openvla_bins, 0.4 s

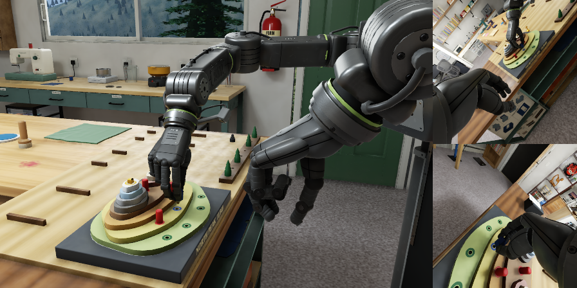R -72 88 649, -1 95 30, -28 28 -92, 10, tips 12 26 104, 20 50 106, 5 48 106, -8 34 51, -18 34 46. L 73 73 384, -1 96 30, 86 16 -49, 15, tips 13 -25 105, 20 -54 105, 6 -53 106, -8 -34 56, -18 -33 50. Base. Camera 366, 1 -96 -30

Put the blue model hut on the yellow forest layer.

128 128 129 128 128 128 0 128 128 128 128 128 128 128 128 128 128 128 128 128 128 128 128 128 128 128 128 128 48 128 128 128 128 128 128 128 128 128 128 128 128 128 128 128 128 128 128
